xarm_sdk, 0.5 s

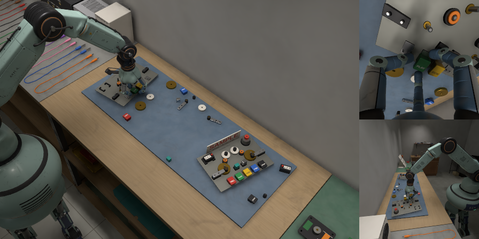R -71 -584 893, 0 -7 -100, 16 -98 6, 39, tips 0 -19 143, 27 14 146, -30 15 146. Base. Camera -1004 109 2085, 43 -47 -77, -72 -70 2
arm.set_servo_cartesian([-70.7, -583.9, 892.8, 176.3, 0.4, 9.4])
arm.set_gripper_position(235)
arm.move_thumb(0.0, -19.4, 143.0)
arm.move_index(26.5, 13.7, 145.6)
arm.move_middle(-29.9, 15.3, 145.8)
base.move(0.0, 0.0, 0.0)

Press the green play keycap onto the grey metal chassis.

arm.set_servo_cartesian([-83.4, -591.3, 920.0, 176.9, 0.4, 8.0])
arm.set_gripper_position(277)
arm.move_thumb(0.0, -34.8, 147.4)
arm.move_index(24.5, 14.3, 146.6)
arm.move_middle(-24.9, 14.2, 146.6)
base.move(-0.2, 0.1, 0.0)
